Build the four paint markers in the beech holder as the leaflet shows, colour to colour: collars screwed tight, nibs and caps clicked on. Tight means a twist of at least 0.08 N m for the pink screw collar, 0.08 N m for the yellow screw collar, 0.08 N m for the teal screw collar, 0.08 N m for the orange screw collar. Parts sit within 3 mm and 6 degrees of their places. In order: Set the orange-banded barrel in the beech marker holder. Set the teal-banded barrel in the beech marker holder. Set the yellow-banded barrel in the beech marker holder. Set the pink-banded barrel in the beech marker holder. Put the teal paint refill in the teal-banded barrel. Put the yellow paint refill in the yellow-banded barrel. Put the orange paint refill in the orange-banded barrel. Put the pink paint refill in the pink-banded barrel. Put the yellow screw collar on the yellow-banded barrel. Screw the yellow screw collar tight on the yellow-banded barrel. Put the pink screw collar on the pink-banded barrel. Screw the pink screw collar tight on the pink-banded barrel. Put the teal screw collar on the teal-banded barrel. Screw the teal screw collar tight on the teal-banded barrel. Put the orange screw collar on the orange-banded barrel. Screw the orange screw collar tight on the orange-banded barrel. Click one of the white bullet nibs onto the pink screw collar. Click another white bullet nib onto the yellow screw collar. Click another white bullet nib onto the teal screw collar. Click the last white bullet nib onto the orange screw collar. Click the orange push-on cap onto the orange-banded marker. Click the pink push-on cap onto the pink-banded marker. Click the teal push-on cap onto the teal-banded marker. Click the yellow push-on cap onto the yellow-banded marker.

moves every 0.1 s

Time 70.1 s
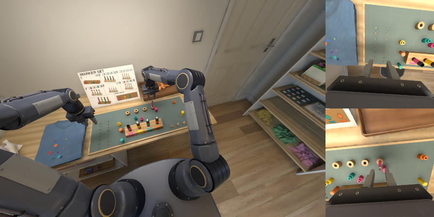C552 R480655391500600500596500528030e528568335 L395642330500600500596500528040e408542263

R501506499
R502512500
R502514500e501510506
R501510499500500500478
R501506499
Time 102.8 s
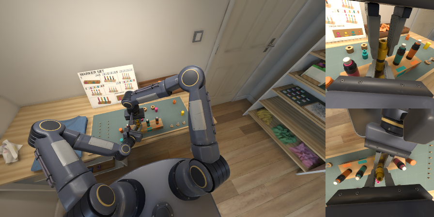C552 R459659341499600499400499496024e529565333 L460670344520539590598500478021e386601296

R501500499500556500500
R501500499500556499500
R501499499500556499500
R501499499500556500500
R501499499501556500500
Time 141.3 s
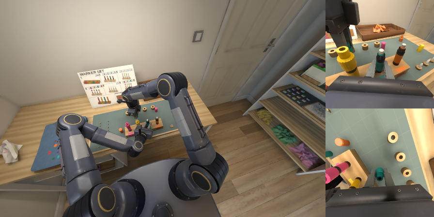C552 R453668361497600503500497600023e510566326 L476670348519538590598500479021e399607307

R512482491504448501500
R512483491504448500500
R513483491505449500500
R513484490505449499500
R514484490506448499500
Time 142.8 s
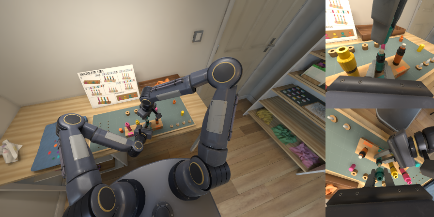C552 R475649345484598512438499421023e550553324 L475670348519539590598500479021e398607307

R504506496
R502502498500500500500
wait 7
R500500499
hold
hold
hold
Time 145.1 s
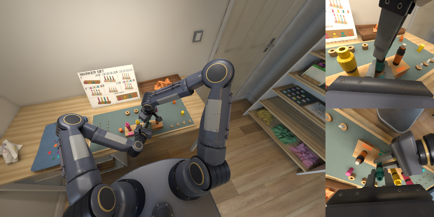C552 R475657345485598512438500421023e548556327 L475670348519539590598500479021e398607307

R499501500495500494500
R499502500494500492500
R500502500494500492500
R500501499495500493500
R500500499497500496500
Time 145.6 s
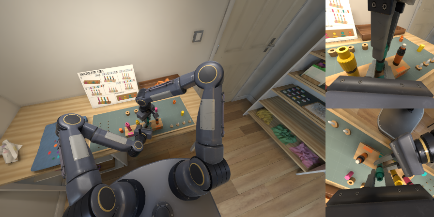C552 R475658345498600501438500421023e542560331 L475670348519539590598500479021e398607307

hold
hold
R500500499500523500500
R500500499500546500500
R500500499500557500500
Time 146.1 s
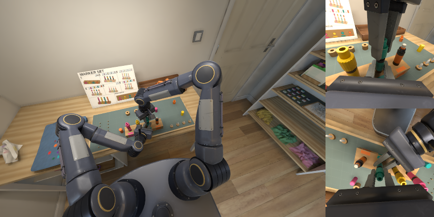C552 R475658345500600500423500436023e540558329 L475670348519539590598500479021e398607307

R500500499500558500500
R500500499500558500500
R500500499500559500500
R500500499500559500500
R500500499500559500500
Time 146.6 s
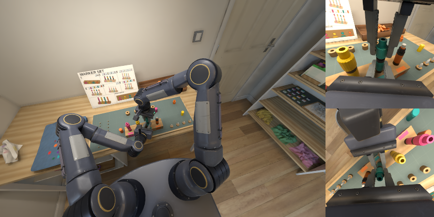C552 R475658345500600500410500544023e534553324 L475670348519539590598500479021e399607307

R500500499500559500500
R501500499500558501500
R501500499500557501500
R500500499500559501500
R500500499500558500500
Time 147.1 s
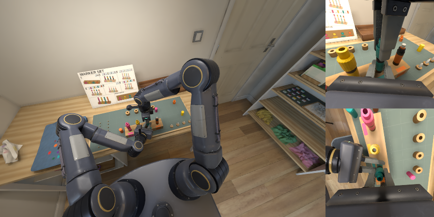C552 R475658345500600500493500600023e528548317 L476670348519539590598500479021e399607307

R500500499500559500500
R500500499500558500500
R501500499500557501500
R500500499500557501500
R500499499500558500500
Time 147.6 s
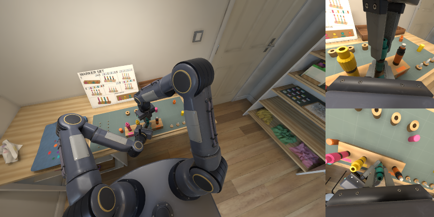C552 R475658345500600500583500556023e520545310 L476670348519539590598500479021e399607307

R500499499500558500500
R500499499500557500500
R500500499500557500500
R500500499501559500500
R500499499501558500500
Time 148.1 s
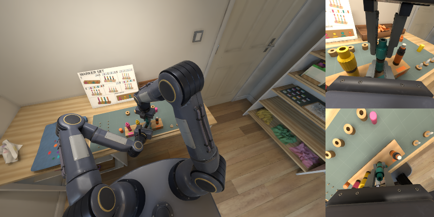C552 R475658345501600500589499455023e511544303 L475670348520539590598500479021e398607307

R500499499500557501500
R500500499500558501500
R500500499500557500500
R500499499500557500500
R500499499500557500500
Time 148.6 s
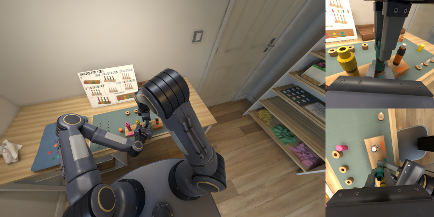C552 R475658345500600500507500400023e501546295 L475670348520539590598500479021e398607307

R500499499500557500500
R500499499500558500500
R500500499500558500500
R500500500500554500510
R500499500500536500500e483510490
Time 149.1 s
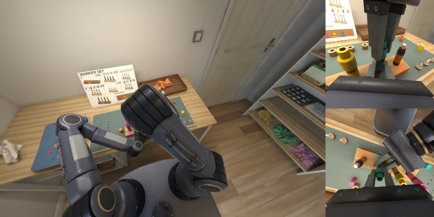C552 R475659345500600500418500443023e491550287 L476670348520539590598500479021e398607307

hold
hold
hold
hold
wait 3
R502500498
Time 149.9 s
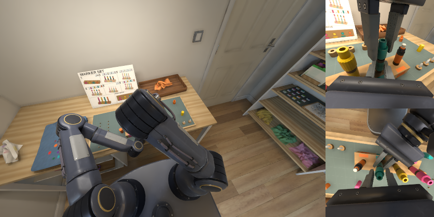C552 R475659345500600500412500452033e489551285 L476670348519539590598500479021e399607308

hold
hold
hold
R501499500500479500500
R501499500500457500500
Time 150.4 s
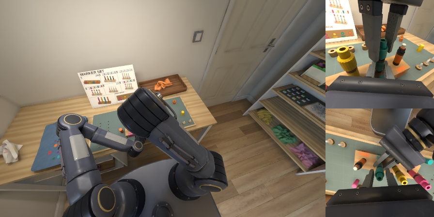C552 R475659345501600499423500436033e490551286 L476670348520538590598500479021e399607308

R501499500500445500500
R501499499500445500500
R501499499500445501500
R501499499500446501500
R501500499500445500500
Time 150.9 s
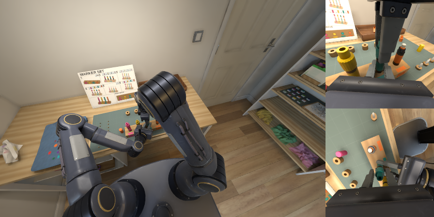C552 R475659345500600500502500400033e500546294 L476670348519539590598500479021e399607307

R501500499500445500500
R501499499500445500500
R501499499500446500500
R501499499500446500500
R501499500500445500500
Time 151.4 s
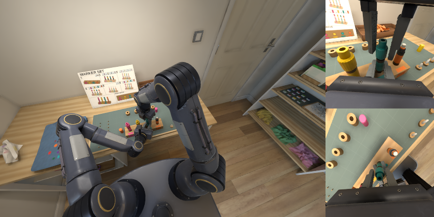C552 R475659345500600500589500455033e509544301 L476670348519539590598500479021e399607307

R501499499500445500500
R501500499500445500500
R501500499500445500500
R501500499500446500500
R501499499500446500500
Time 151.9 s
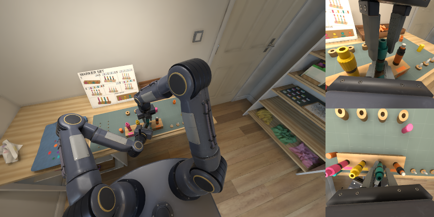C552 R475659345500600500587500550033e518545309 L476670348519539590598500479021e399607307

R501499499500445500500
R500499499500445500500
R500499499500445500500
R501499499500445500500
R501500499500444500500
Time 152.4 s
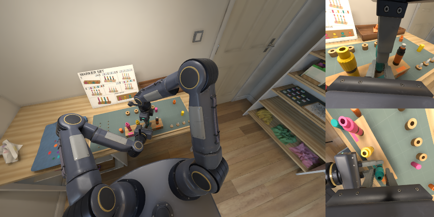C552 R475659345500600500506500600033e526548316 L476670348519539590598500479021e399607307

R501500499500446500500
R500500499500445500500
R500499499500446500500
R501499499500445500500
R501499499500445500500
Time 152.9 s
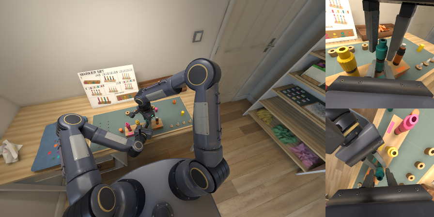C552 R475659345500600500419500559033e533552322 L476670348519539590598500479021e399607307

R501500499500445500500
R500500499500446500500
R500500499500446500500
R500499499500447500500
R501499499500453500486
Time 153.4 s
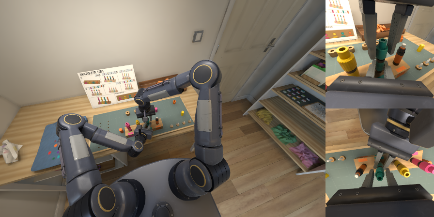C552 R475659345501600500405500468033e538557328 L476670348519539590598500479021e399607307

R501500499500468501500
R501500499500484501500
hold
hold
hold
hold
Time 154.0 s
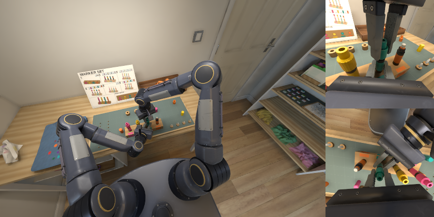C552 R475659345500600500415500448023e540559329 L476670348519539590598500479021e399607307

R500499499500522500500
R500499499500544500500
R500499499500555500500
R500499499500556500500
R501499499500556500500
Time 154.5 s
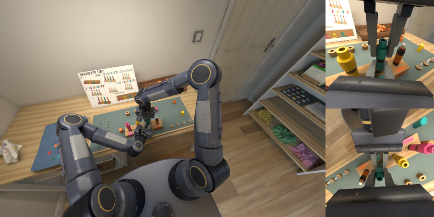C552 R475659345500600499403500525023e536555326 L476670348519539590598500479021e399607307

R501499499501554500500
R501499499500555499500
R501499499500555499500
R501499499500556500500
R501499499500555500500
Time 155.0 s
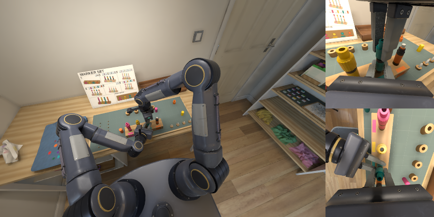C552 R475659345499600500459500591023e530550320 L476670348520538590598500479021e399607307

R501499499500555499500
R501499499500555499500
R501499499500554500500
R501499499500556500500
R501499499500555500500
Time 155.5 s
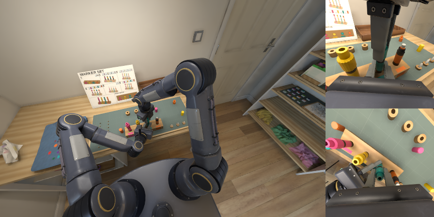C552 R475659345499600500562500578023e523546313 L476670348520538590598500479021e399607307

R501499499500555499500
R501499499500555499500
R501499499500554500500
R501499499500555500500
R501499499500555500500
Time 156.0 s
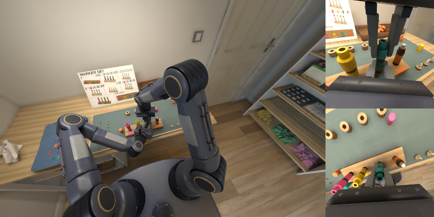C552 R475659345500600500600500491023e515545306 L476670348520539590598500479021e399607307

R500499499500556500500
R500499499500556500500
R500499499500554500500
R501499499500555500500
R501499499500556500500
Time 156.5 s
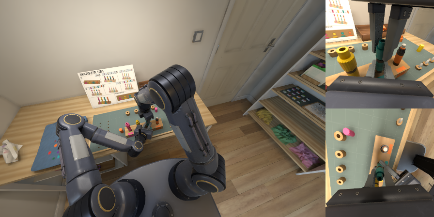C552 R475659345500600500546500411023e506545299 L476670348520539590598500479021e399607307

R501499499500555500500
R500499499500554500500
R500499499500555500500
R500499499500555500500
R500499499500554500500 L501500499
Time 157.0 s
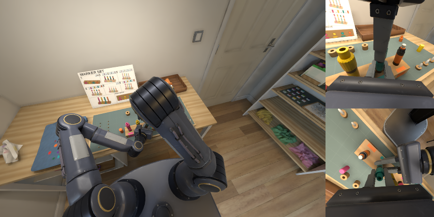C552 R475659345500600500451500413023e496548291 L476670348520539590598500479021e399607307

R500499499500554500500
R501499499500552500510e476514483
R501499499500534500500
hold
R501499500
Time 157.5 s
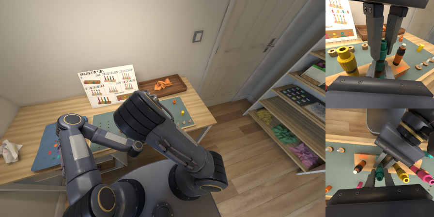C552 R475659345500600500410500456023e488552285 L476670348520539590598500479021e399607308

hold
hold
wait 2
R501499499500478500500
R501499499500456500500
R501499499500445500500
